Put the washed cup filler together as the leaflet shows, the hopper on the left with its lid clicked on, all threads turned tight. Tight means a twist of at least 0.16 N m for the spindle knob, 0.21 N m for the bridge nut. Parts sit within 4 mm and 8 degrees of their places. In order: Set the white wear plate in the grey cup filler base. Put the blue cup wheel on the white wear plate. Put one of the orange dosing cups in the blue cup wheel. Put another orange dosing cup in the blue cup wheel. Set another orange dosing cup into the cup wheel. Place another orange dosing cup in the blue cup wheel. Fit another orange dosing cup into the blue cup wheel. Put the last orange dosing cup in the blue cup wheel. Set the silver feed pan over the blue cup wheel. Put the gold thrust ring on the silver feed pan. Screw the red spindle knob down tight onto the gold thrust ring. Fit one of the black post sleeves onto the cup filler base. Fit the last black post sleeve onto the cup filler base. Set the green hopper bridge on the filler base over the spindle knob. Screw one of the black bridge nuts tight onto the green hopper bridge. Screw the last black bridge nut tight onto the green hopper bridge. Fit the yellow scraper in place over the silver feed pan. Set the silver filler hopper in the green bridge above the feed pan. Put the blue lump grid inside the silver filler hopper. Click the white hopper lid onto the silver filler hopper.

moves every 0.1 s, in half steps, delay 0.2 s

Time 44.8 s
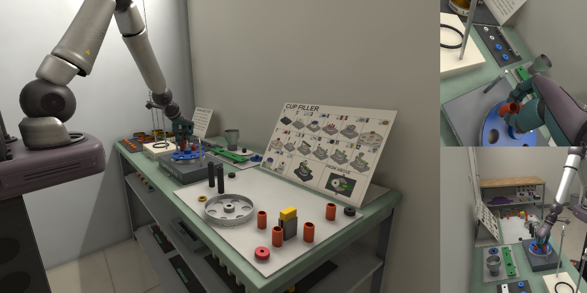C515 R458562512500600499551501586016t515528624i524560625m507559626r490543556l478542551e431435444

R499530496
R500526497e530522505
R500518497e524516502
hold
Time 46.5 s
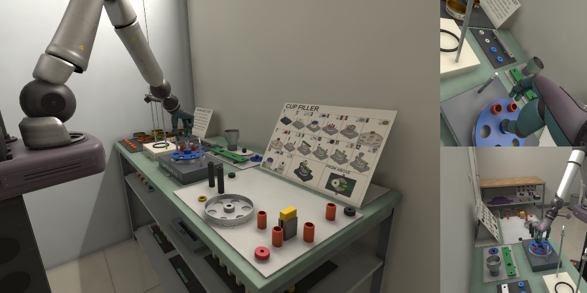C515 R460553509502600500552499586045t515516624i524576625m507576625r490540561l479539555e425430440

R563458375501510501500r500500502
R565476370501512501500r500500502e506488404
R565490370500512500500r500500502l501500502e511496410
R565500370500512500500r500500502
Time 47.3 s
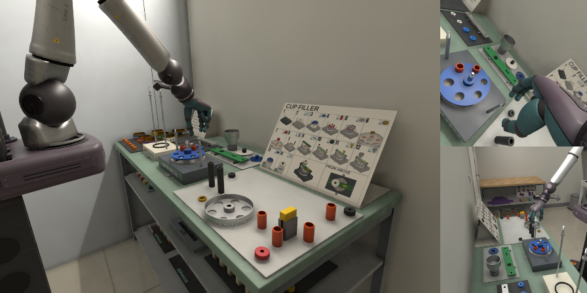C515 R480542471502600500561499579045t515517624i524576625m506577626r490540566l479539559e423424409

R566528366500512500500
R566532366501512501500
R566536366500512500500
R566540369500512500500
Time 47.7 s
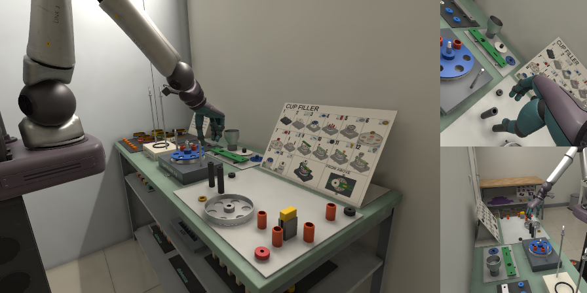C515 R491546449501600500566499575045t515517624i524576625m506577626r490540566l479539559e428427395

R566542369500510500500
R565546370500510500500
R563548372500512500500
R562550373500512500500
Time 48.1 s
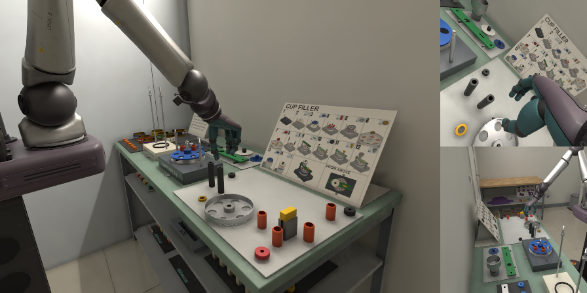C515 R502553429500600500571499571045t515517624i524576625m506577626r490540566l479539559e433434382

R562554373499512501500e534554449
R562556376499510501500e535558453
R559558381500510500500e537560454
R554560391500510500500e535562456
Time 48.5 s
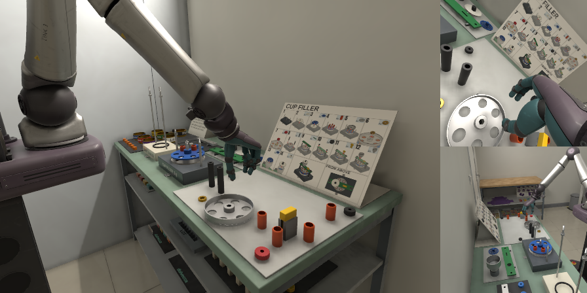C515 R513561408500600500575500566045t515517624i524576625m506577626r490540566l479539559e438442371

R541556415
R527552444
R514536471499502499500
R505518487499502499500
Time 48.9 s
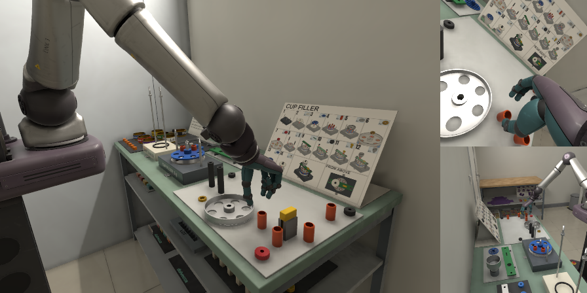C515 R521571392499600501578500562045t515517624i524576625m506577626r490540566l479539559e444452364

hold
hold
R499500501
hold
R499506501t500505500i500495500m500494500
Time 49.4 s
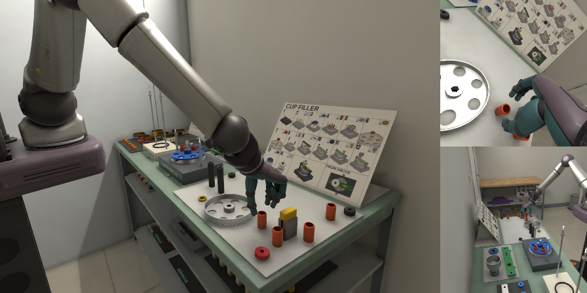C515 R523574389500600500579500562045t515517624i524576625m506577626r490540566l479539559e446456361

R497522503
R496536504t500505500i500495500m500494500
R496536504t500504500i500495500m500494500
R496528501t500504500i500495500m500494500
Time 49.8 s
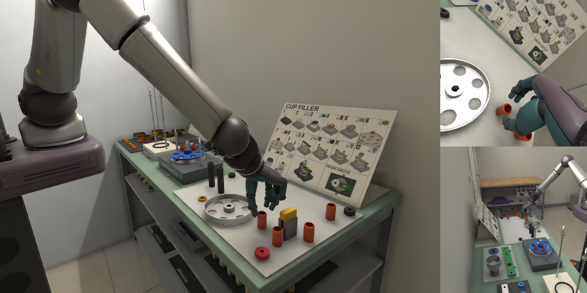C515 R523576389500600500579500562036t515521624i524572625m506572626r490540566l479539559e446457361

Rt500504500i500495500m500494500
Rt500504500i500495500m500494500
Rt500504500i500495500m500494500
Rt500505500i500495500m500494500
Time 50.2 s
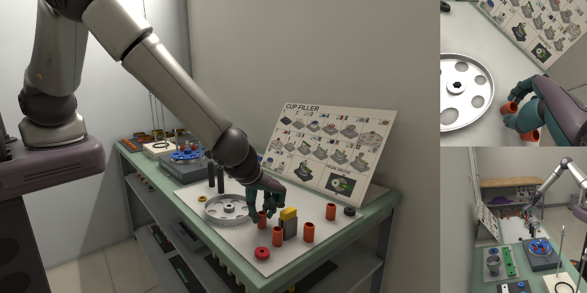C515 R522581389500600500579500562025t515525624i524566625m506564626r490540566l479539559e448461359

Rt500502500i500495500m500499499
Rt499500500i500495500m500500499
Rt500504499i500499500m500497499
Rt501510498i499498499m500494499r500500498l500500499
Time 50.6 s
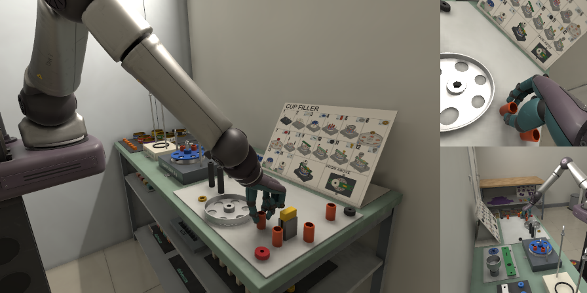C515 R522581389500600500579500562019t515527625i524561626m506561626r490540566l479539559e448461359

R499500501t501512497i499497498m500494498r500500497l501500497
Ri499496498
Rt500511497i499495498m500493497r500500497l501501497
Rr500500497
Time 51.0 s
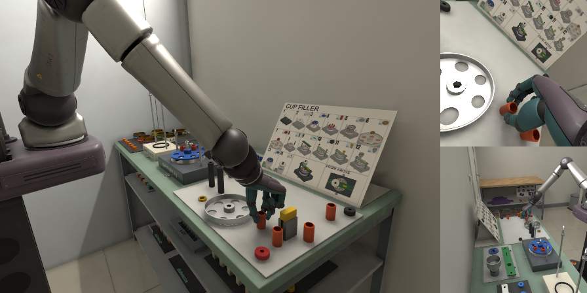C515 R522581389500600500579500562017t516529625i524561625m506560626r490540564l479539558e448461359

R497500506l500500498
Rt500512497r500500497l500500498
Rl500500498
Rt501514497i499495499r500501497l500501498
Rt501515496i499494498m499492497l500501498
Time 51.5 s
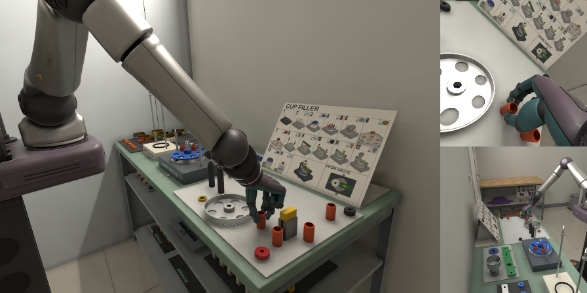C515 R522581390500600500579500562017t515528624i524560625m507560626r490540561l479540555e448461359

Rr500501498
R499498501i499494498r500501498l500501499
R497484503l500501499
R494464505
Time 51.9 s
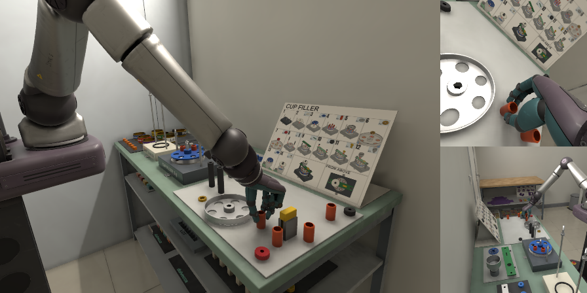C515 R522581390500600500579500562016t515529625i524560625m506559626r490541558l478541552e448461359

R484440524500492500500r499502499
R469420546500484500500
R453414575500474500500
R441416592500466500500
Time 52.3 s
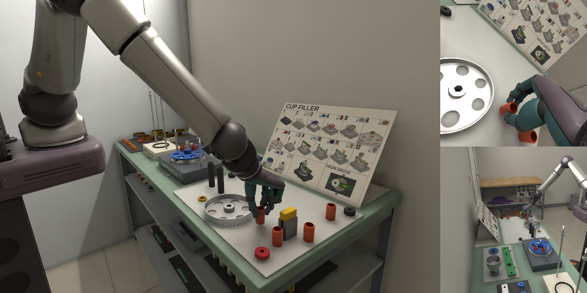C515 R522578390500600500579500562016t515529625i524560625m506559626r490541556l478542551e446458360

R432424606500462500500
R427432612499458501500
R423440619500458503500
R423446622500456503500
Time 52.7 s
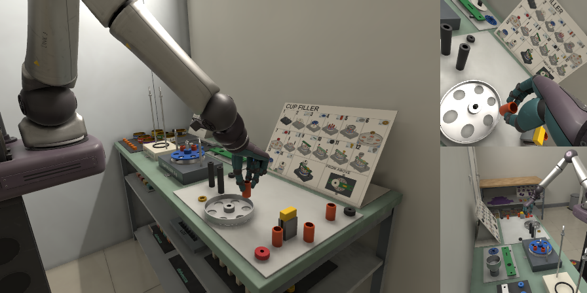C515 R513563404500600500567500574016t515529625i524560625m506559626r490543556l478542551e440446367

R421452624501456501500
R420456622501454501500e483464552
R419460624501454501500
R420464625501454501500
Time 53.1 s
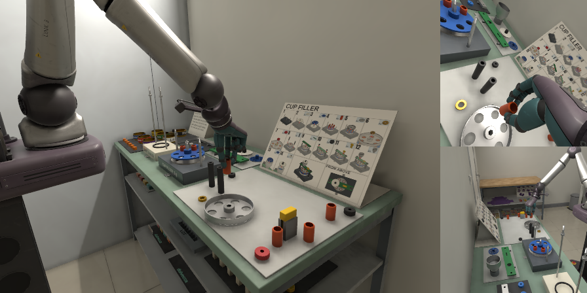C515 R501554423499600499547501588016t515529625i524560625m506559626r490543556l478542551e436438375

R420468625501454501500
R418472626501454501500
R418476626501454501500
R417482628501454501500
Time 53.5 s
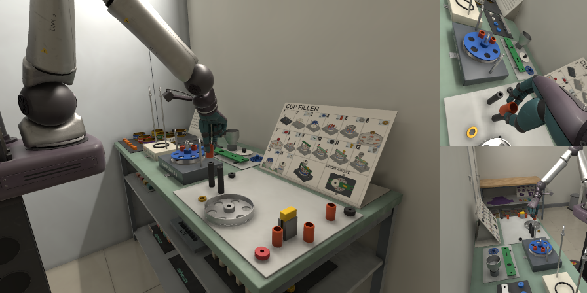C515 R489548443499600499523501597016t515529625i524560625m506559626r490543556l478542551e434434383

R418486626501454501500
R418492626501454501500
R418498626501454501500
R417506628501454501500m500491496
